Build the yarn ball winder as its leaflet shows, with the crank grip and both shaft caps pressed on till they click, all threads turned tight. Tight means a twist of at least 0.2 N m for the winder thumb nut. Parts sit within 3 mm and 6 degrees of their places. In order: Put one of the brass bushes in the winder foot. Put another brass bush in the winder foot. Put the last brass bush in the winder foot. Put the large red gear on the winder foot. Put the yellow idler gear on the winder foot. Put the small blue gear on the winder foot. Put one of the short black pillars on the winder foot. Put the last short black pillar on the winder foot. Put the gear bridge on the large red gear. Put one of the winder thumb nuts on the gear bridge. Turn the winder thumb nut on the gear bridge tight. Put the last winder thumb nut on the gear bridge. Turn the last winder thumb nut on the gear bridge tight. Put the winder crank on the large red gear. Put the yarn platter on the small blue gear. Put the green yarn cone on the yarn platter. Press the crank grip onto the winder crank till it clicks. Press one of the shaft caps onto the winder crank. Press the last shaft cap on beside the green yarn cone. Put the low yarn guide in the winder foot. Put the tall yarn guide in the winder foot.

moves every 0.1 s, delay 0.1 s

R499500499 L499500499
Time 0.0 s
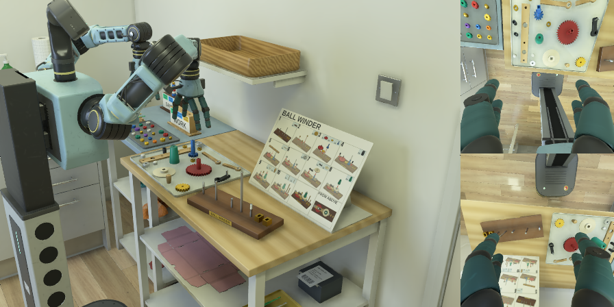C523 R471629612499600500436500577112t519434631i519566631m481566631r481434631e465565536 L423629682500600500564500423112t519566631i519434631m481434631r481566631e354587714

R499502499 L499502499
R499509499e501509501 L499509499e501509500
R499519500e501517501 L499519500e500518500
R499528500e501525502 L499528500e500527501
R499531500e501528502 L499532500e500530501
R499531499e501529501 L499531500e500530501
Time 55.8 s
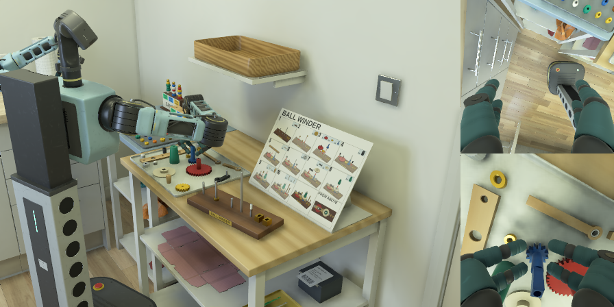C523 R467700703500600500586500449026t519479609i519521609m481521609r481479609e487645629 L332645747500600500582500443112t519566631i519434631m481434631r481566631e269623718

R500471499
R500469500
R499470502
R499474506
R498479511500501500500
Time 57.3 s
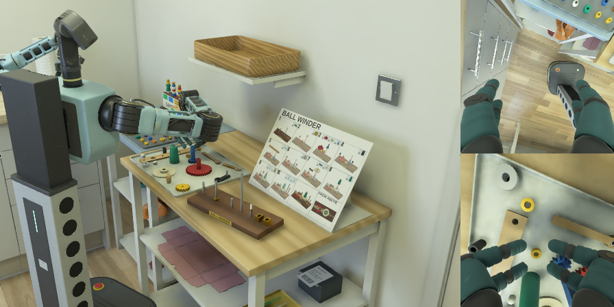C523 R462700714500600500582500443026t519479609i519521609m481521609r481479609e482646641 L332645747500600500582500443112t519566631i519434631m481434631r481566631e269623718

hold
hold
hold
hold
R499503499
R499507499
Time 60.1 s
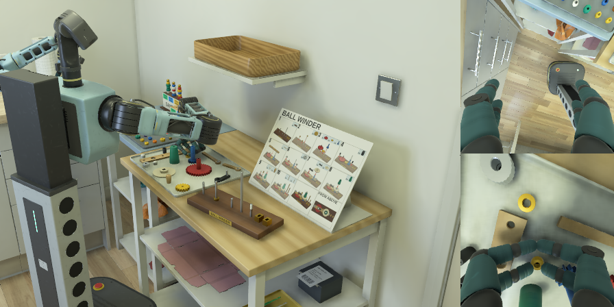C523 R461706714500600500582500442000t519493608i519506608m481513609r481487609e482648641 L332645747500600500582500443112t519566631i519434631m481434631r481566631e269623718

hold
Ri500498499m500497499r500503499
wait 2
R500496499
R500489499
R502477500
R505464500
R512450496
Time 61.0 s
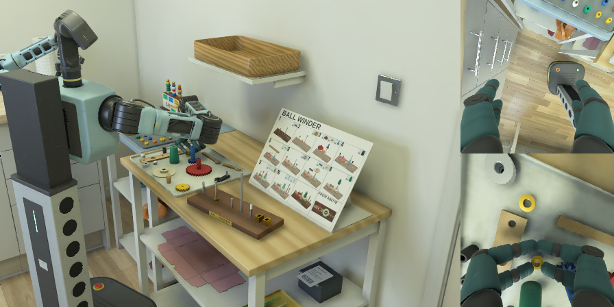C523 R461703714500600500582500442000t519493608i519506608m481512609r481487609e482647641 L332645747500600500582500443112t519566631i519434631m481434631r481566631e269623718

R520440488
R527438471
R532442454499498500500
R534450437499495500500
R535457427499493500500t500500499i500499499
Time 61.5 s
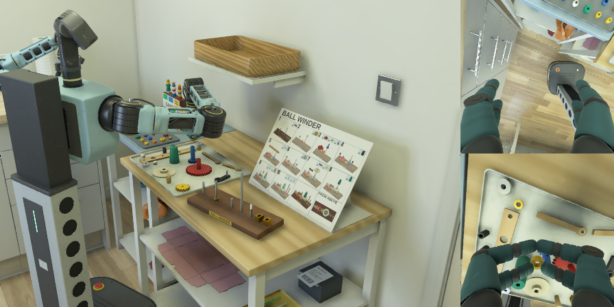C523 R468683709500600501582500443000t519493608i519506608m481512609r481487609e487639635 L332645747500600500582500443112t519566631i519434631m481434631r481566631e269623718

R534465420499492500500
R533469417499491500500
R531472415499491500500t500501500
R530472415498491500500
R529473414498491500500
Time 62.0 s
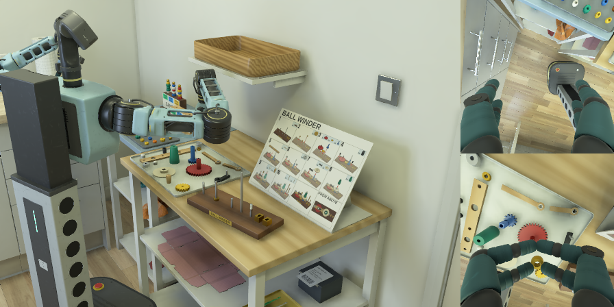C523 R482668678500600502588500452000t519493608i519506608m481512609r481487609e490631600 L332644747500600500582500443112t519566631i519434631m481434631r481566631e269623718

R528473414498491500500
R529476413498490500500
R529480413499490500500
R530484412499490500500e452485433
R530488412499491500500e449491440
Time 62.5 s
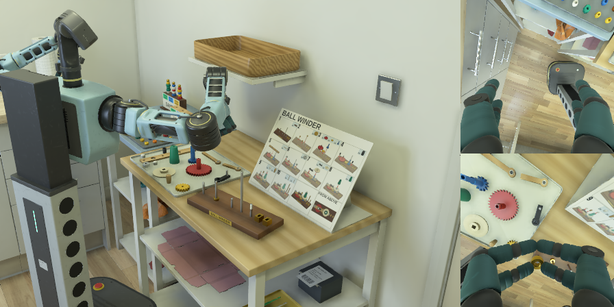C523 R494659646501600501593500463000t519493609i519506608m481512609r481487609e478624571 L332644746500600500582500443112t519566631i519434631m481434631r481566631e269623718

R531491411499491500500e448492449
R530494411499491501500e447485457
R529496415499492501500e449479465
R527498420498493500500
R524501430
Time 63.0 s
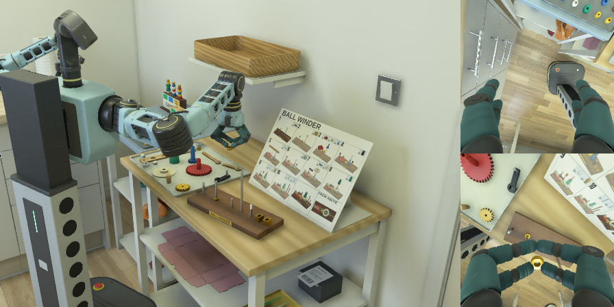C523 R504656617499600501596501473000t519493609i519506608m481512609r481487609e462620556 L332644746500600500582500443112t519566631i519434631m481434631r481566631e270623718

R520505441
R514509457i500498499
R509511471
R505509484
hold
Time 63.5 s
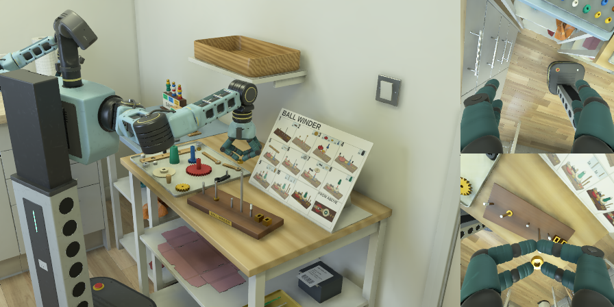C523 R512658595500600500597500477000t519493609i519506608m481512609r481487609e451617550 L332644746500600500582500443112t519566631i519434631m481434631r481566631e269623718

hold
hold
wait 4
R499499501
hold
hold
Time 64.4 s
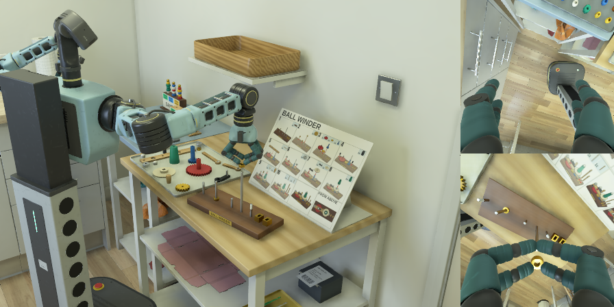C523 R512659594500600500597500477000t519493609i519506608m481512609r481487609e451617550 L332644746500600500582500443112t519566631i519434631m481434631r481566631e269623718

R499500500
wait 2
R500505502504500500500
R500511505508500499500
R500514505
R499514504
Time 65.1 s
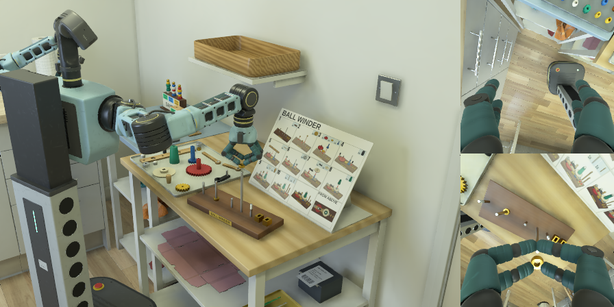C523 R512660595500600502597500477000t519493609i519506608m481512609r481487609e451617550 L332644746500600500582500443112t519566631i519434631m481434631r481566631e269623718

R499513502502500500500
R500514501499500501500
R499519500493500502500
R499526499487500503500e516498508
R498533499482500504500e521497511
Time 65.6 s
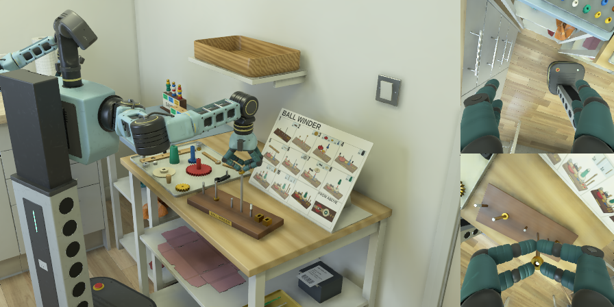C523 R513667596500600503597501477000t519493609i519506608m481512608r481489608e451618550 L332644746500600500582500443112t519566631i519434631m481434631r481566631e269623718

R498536499479500505500e526498514
R498537498479499505500e528499516
R498539498481499504500
R499541498486500503500
R499543499
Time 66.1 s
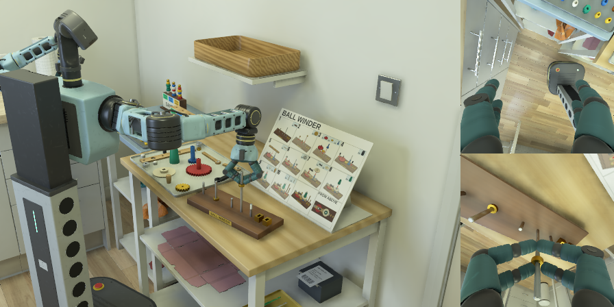C523 R512681595494597478597501477000t519493609i519506608m481512609r481489608e461617556 L332644747500600500582500443112t519566631i519434631m481434631r481566631e269623718

R499543499
R499541500
R499535499
R499527500
R499517499
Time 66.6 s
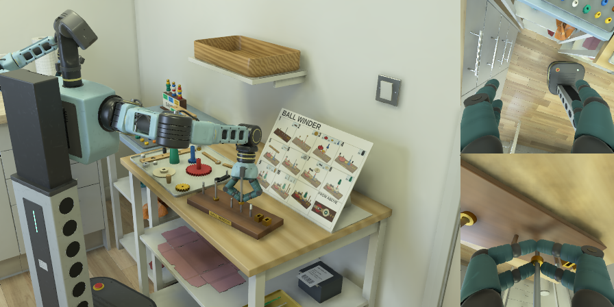C523 R512695594492596473597501477000t519493609i519506608m481512609r481489608e465618559 L332644746500600500582500443112t519566631i519434631m481434631r481566631e269623718

hold
hold
hold
hold
R499500500i500499499
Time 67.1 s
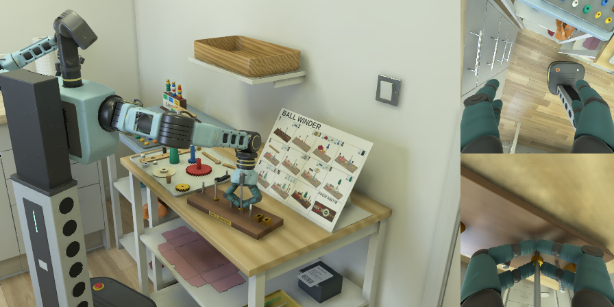C523 R512699594493596473597501477000t519493609i519506608m481512609r481489608e466619559 L332644746500600500582500443112t519566631i519434631m481434631r481566631e269623718

Rt500498500i500503500m500500499r500498500
Rt500491501i500510501m500505500r500493501
Rt500487501i500514501m500509500r500490501
Rt500489500
hold
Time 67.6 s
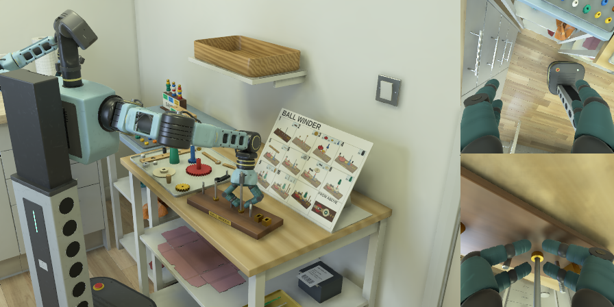C523 R512699594493596473597501477017t519483610i519516609m481517609r481482609e466619559 L332644746500600500582500443112t519566631i519434631m481434631r481566631e269623718

hold
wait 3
R499498500
R500491503
R500483507
R499478516500499500500
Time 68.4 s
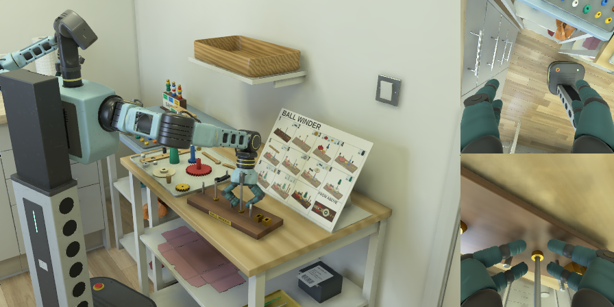C523 R512698595493596473597501477025t519479609i519521609m481521609r481479609e466618559 L332644746500600500582500443112t519566631i519434631m481434631r481566631e269623718

R497476526501498500500
R495473542502495499500e513509510
R492471556503491499500e518513514
R489469568504488499500
R485470576505485499500
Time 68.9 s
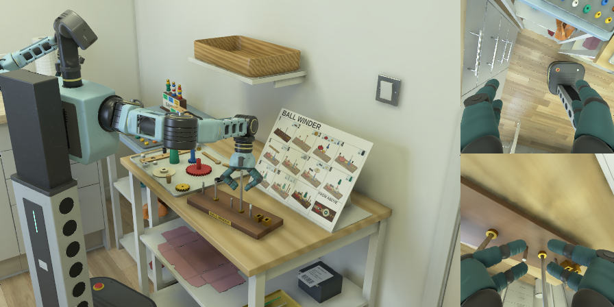C523 R511689608495597475598501482025t519479609i519521609m481521609r481479609e468620561 L332644746500600500582500443112t519566631i519434631m481434631r481566631e269623718

R481474580505484500500
R477478582506484500500
R473485583506484500500
R470490583506484500500
R467496583506484500500
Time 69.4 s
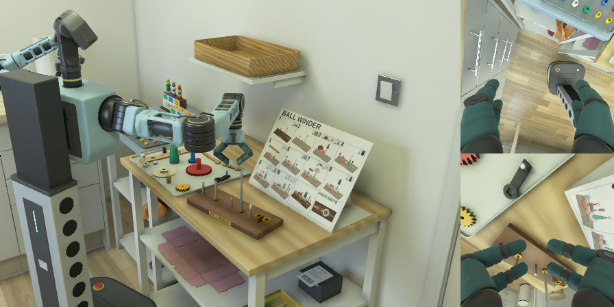C523 R504680639500598481600501503025t519479609i519521609m481521609r481479609e480626575 L332644747500600500582500443112t519566631i519434631m481434631r481566631e270623718

R465501582506484500500
R464505582506484501500e520518566
R464507582506484501500e515516570 Le500500500
R465509582506484501500
R467510583506484501500
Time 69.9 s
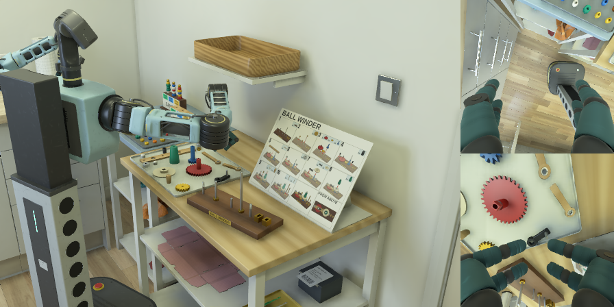C523 R491681670502599487597501524025t519479609i519521609m481521609r481479609e490634599 L332644747500600500582500443112t519566631i519434631m481434631r481566631e269622718

R470510584506484501500
R472512584506484502500
R472515583507484502500
R472518581507484502500
R473525575506484502500
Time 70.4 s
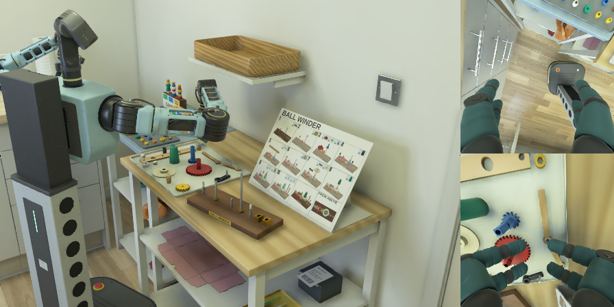C523 R479686705501600495589501545025t519479609i519521609m481521609r481479609e487640633 L332645747500600500582500443112t519566631i519434631m481434631r481566631e269623718

R476531566505486502500
R481536551504489501500
R487538535
R493534520
R497528509
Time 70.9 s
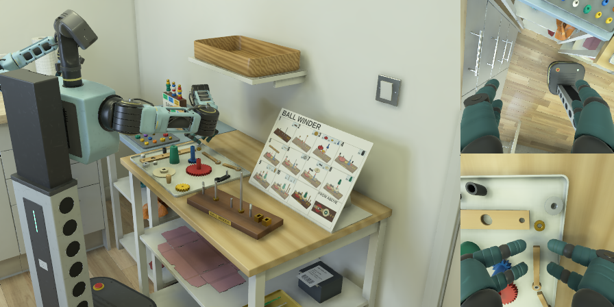C523 R471697724499600498582501557025t519479609i519521609m481521609r481479609e479643648 L332645747500600500582500443112t519566631i519434631m481434631r481566631e269623718

R500519503
hold
hold
R500501499501500500500
hold
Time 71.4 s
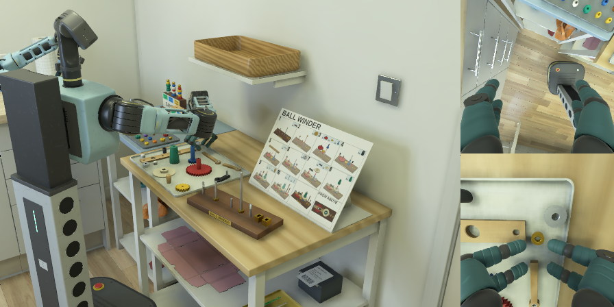C523 R471703726500600499582500557025t519479609i519521609m481521609r481479609e477645650 L332645747500600500582500443112t519566631i519434631m481434631r481566631e269623718

hold
R501503498
R502506498
R502508498
R501508498
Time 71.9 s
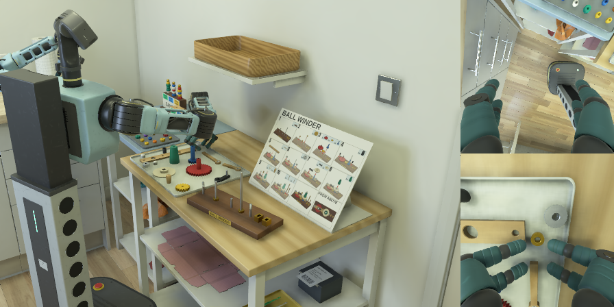C523 R471704726500600500582500557025t519479609i519521609m481521609r481479609e477646650 L332645747500600500582500443112t519566631i519434631m481434631r481566631e269623718

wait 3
R501501499
Rt500499501
hold
Rt500504501i500495500m500495500r500505500
hold
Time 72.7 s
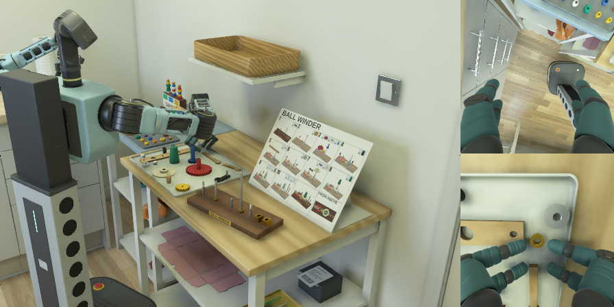C523 R471706726500600500582500557025t519479608i519521609m481521609r481479609e477647650 L332645747500600500582500443112t519566631i519434631m481434631r481566631e269623718

Rt500504501i500495500m500495500r500505500
Rt500504501i500495500m500495500r500505500
Rt500504501i500495500m500495500r500505500
Rt500504501i500495500m500495500r500505500
Rt500504501i500495500m500495500r500505500
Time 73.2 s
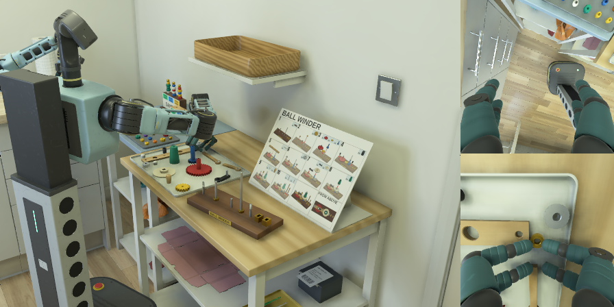C523 R471706726500600500582500557009t519487608i519513609m481513609r481487609e477647650 L332645747500600500582500443112t519566631i519434631m481434631r481566631e269623718

Rt500500501i500499499m500495500r500505500
Rt500499500m500495500r500505500
Rm500495500r500505500
Rt500501499i500497498m500499499r500501499
Rt500504499i500495497m500498497r500503497
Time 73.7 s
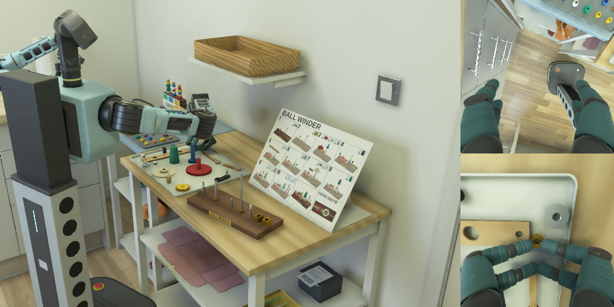C523 R471706726500600500582500557008t519488609i519513610m481507608r481493608e477647650 L332645747500600500582500443112t519566631i519434631m481434631r481566631e269623718

Rt500506497i500492495m500495495r500505495
Ri500491494m500494495r500506495
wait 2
R500496499
R500490497501501500500
R501477493501509500500
R504465484501519500500t500503499i500496498m500494496r500506496
